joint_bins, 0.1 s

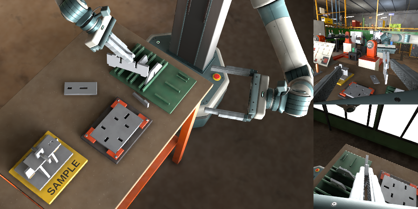R joints 92 32 -89 98 -53 57 -50, 570 39 223, -20 72 -67, 96 27 0, 8. L joints 27 51 12 102 -58 75 -32, 584 355 346, 39 -92 -7, -90 -40 19, 128. Torso joints 704. Camera 1288 521 1477, -43 -21 -88, -56 83 8

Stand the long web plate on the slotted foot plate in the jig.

133 128 122 133 118 116 147 0 128 128 128 128 128 128 128 255 128
